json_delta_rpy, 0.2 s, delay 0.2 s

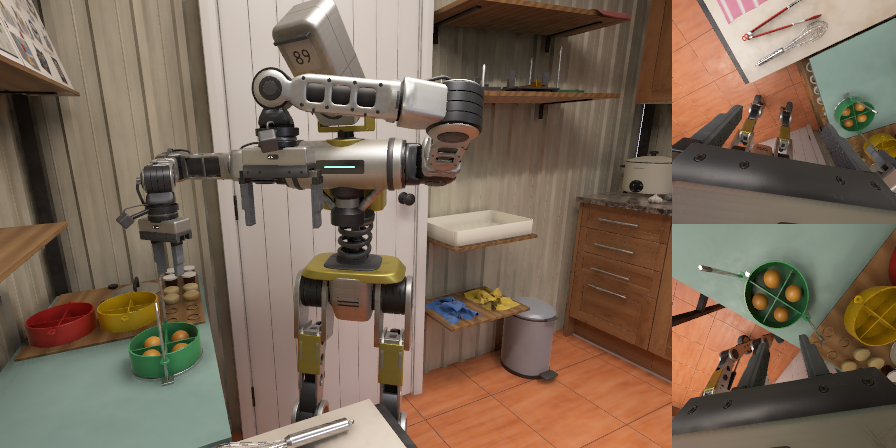R 281 -370 207, 1 0 -100, -14 -99 0, 42. L 403 -31 364, 0 0 -100, 0 -100 0, 110. Base. Camera 983 212 503, -94 -24 -23, -24 97 -3

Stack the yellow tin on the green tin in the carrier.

{"right": {"position": {"x": -17.8, "y": -37.8, "z": -11.4}, "rotation": {"roll": -0.3, "pitch": 0.1, "yaw": -7.4}, "grip": 0.28}}
